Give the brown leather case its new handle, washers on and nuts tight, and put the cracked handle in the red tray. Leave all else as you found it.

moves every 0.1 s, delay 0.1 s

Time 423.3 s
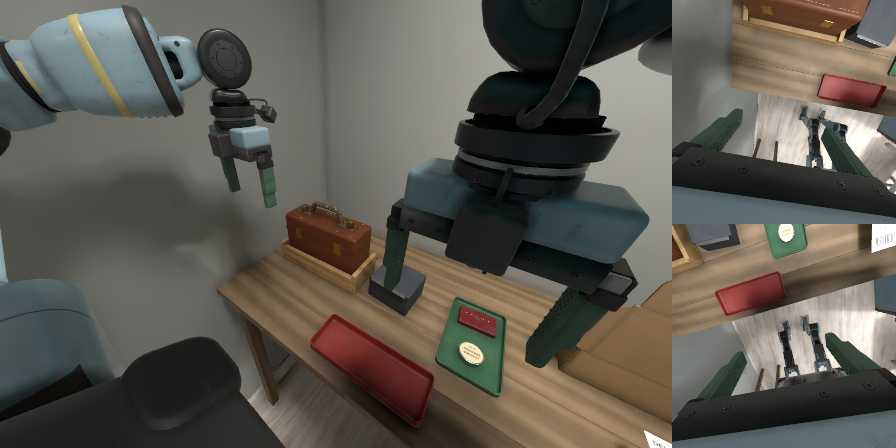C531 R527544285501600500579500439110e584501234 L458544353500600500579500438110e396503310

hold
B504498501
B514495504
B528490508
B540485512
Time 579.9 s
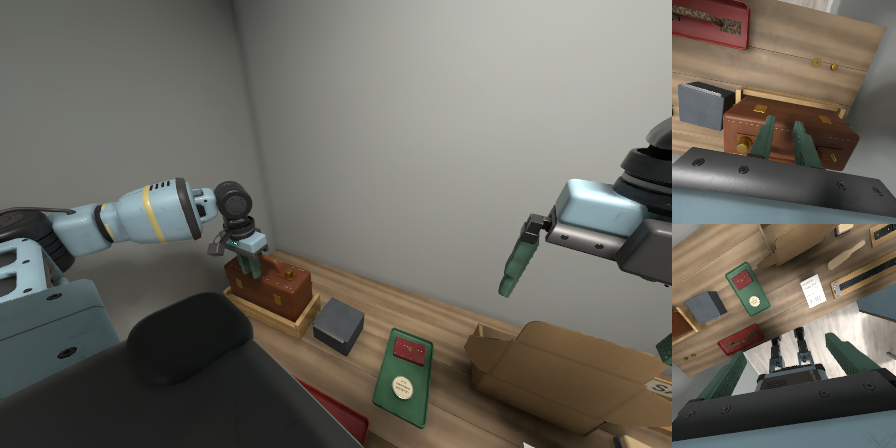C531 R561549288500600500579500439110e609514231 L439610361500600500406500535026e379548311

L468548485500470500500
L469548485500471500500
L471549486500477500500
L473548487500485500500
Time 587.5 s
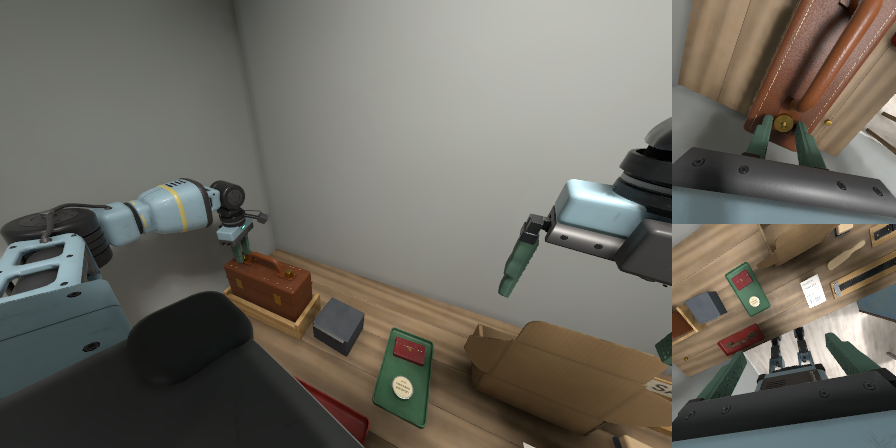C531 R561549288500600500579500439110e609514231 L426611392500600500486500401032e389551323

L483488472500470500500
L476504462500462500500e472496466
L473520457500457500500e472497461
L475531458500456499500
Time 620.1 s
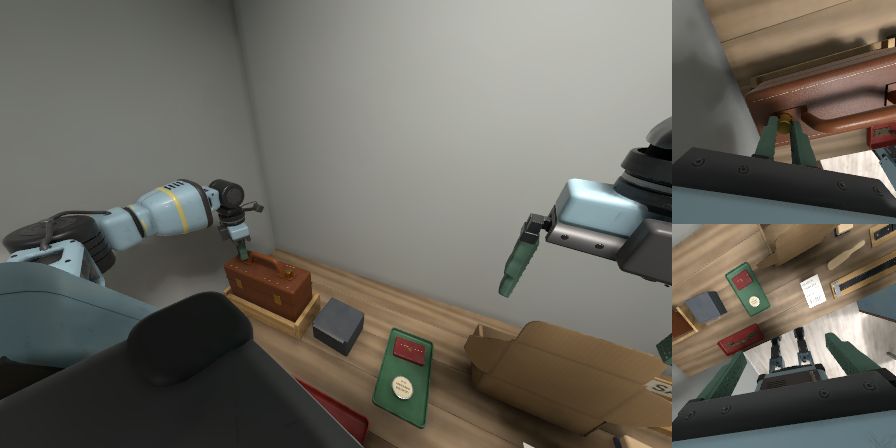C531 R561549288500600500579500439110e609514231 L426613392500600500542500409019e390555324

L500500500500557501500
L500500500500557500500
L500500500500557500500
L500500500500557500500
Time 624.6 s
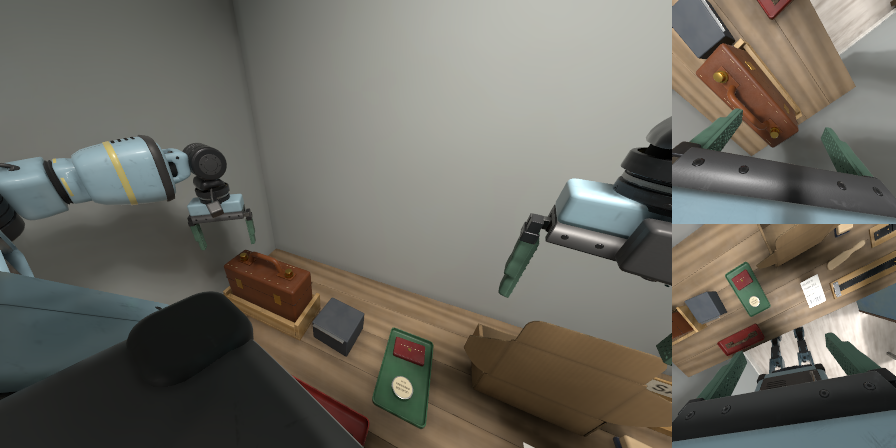C531 R561549288500600500579500439110e609514231 L430586370500600500403500476110e382530310

done
